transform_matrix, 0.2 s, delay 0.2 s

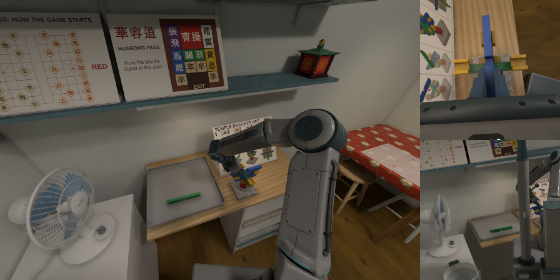R 539 26 158, 23 -57 -79, -93 -37 0, 13. Base. Camera 11 155 746, 80 5 -60, 6 -100 0
matrix: 0.295 -0.928 0.227 0.539 -0.730 -0.373 -0.573 0.026 0.616 0.004 -0.787 0.158; gripper: 0.013
base: 0.000 0.000 0.000

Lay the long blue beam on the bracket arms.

matrix: 0.295 -0.928 0.228 0.539 -0.730 -0.373 -0.573 0.026 0.617 0.002 -0.787 0.150; gripper: 0.008
